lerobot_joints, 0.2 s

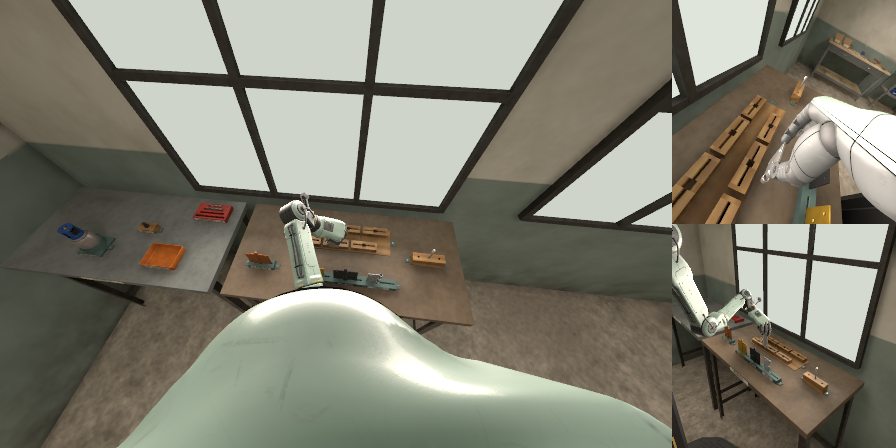R joints -5 14 94 -40 -108 104, 576 -98 999, 20 -6 -98, -30 -95 -1, 22, tips 19 28 149, 20 85 150, 8 54 76, -13 52 67. Torso joints 826. Base. Camera 100 -14 1795, 55 -11 -83, -19 -98 0
{"j1.pos": -4.6, "j2.pos": 13.8, "j3.pos": 93.6, "j4.pos": -40.1, "j5.pos": -107.7, "j6.pos": 103.8, "grip.pos": 19, "thumb_x.pos": 19.2, "thumb_y.pos": 27.7, "thumb_z.pos": 148.8, "index_x.pos": 19.7, "index_y.pos": 84.9, "index_z.pos": 149.7, "middle_x.pos": 8.1, "middle_y.pos": 53.7, "middle_z.pos": 76.2, "ring_x.pos": -13.4, "ring_y.pos": 51.7, "ring_z.pos": 67.2, "t1.pos": 826.4, "forward.pos": 0.0, "left.pos": 0.0, "turn_left.pos": 0.0}

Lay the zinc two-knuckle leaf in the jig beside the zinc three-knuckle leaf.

{"j1.pos": 1.5, "j2.pos": 8.0, "j3.pos": 101.1, "j4.pos": -40.0, "j5.pos": -105.5, "j6.pos": 97.9, "grip.pos": 6, "thumb_x.pos": 19.6, "thumb_y.pos": 35.0, "thumb_z.pos": 147.6, "index_x.pos": 20.8, "index_y.pos": 78.5, "index_z.pos": 148.2, "middle_x.pos": 8.2, "middle_y.pos": 52.9, "middle_z.pos": 76.8, "ring_x.pos": -13.4, "ring_y.pos": 51.0, "ring_z.pos": 67.8, "t1.pos": 826.5, "forward.pos": -0.2, "left.pos": 0.0, "turn_left.pos": 0.0}
